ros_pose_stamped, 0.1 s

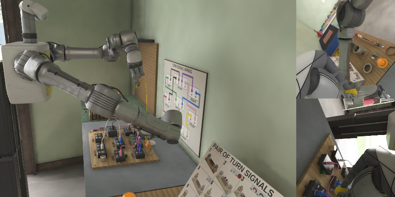R 590 -264 164, 17 69 -70, -97 25 2, 1, tips 16 37 134, 17 61 135, 7 47 79, -11 44 70. L 543 -251 450, 26 -4 -96, 16 99 0, 1, tips 16 -37 134, 17 -61 135, 7 -49 67, -11 -46 60. Base. Camera 280 -1317 680, 28 92 -27, 96 -28 3
right_pose: {position: {x: 0.5898, y: -0.2637, z: 0.1637}, orientation: {x: -0.562, y: 0.731, z: 0.242, w: 0.302}}
right_gripper: {position: 0.0006}
right_thumb: {thumb_x: 0.0163, thumb_y: 0.0372, thumb_z: 0.1342}
right_index: {index_x: 0.0173, index_y: 0.0607, index_z: 0.1352}
right_middle: {middle_x: 0.0068, middle_y: 0.0472, middle_z: 0.0790}
right_ring: {ring_x: -0.0107, ring_y: 0.0438, ring_z: 0.0699}
left_pose: {position: {x: 0.5428, y: -0.2513, z: 0.4504}, orientation: {x: 0.077, y: 0.988, z: -0.009, w: 0.133}}
left_gripper: {position: 0.0015}
left_thumb: {thumb_x: 0.0164, thumb_y: -0.0374, thumb_z: 0.1341}
left_index: {index_x: 0.0173, index_y: -0.0610, index_z: 0.1354}
left_middle: {middle_x: 0.0073, middle_y: -0.0490, middle_z: 0.0674}
left_ring: {ring_x: -0.0108, ring_y: -0.0463, ring_z: 0.0600}
base: {forward: 0.0000, left: 0.0000, turn_left: 0.000}

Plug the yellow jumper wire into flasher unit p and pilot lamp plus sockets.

right_pose: {position: {x: 0.5862, y: -0.2601, z: 0.1644}, orientation: {x: -0.562, y: 0.731, z: 0.242, w: 0.302}}
right_gripper: {position: 0.0003}
right_thumb: {thumb_x: 0.0182, thumb_y: 0.0573, thumb_z: 0.1264}
right_index: {index_x: 0.0204, index_y: 0.0433, index_z: 0.1278}
right_middle: {middle_x: 0.0068, middle_y: 0.0471, middle_z: 0.0764}
right_ring: {ring_x: -0.0107, ring_y: 0.0438, ring_z: 0.0668}
left_pose: {position: {x: 0.5375, y: -0.2469, z: 0.4403}, orientation: {x: 0.077, y: 0.987, z: -0.009, w: 0.139}}
left_gripper: {position: 0.0000}
left_thumb: {thumb_x: 0.0175, thumb_y: -0.0456, thumb_z: 0.1317}
left_index: {index_x: 0.0185, index_y: -0.0527, index_z: 0.1322}
left_middle: {middle_x: 0.0072, middle_y: -0.0490, middle_z: 0.0673}
left_ring: {ring_x: -0.0108, ring_y: -0.0454, ring_z: 0.0607}
base: {forward: 0.0001, left: 0.0001, turn_left: 0.000}
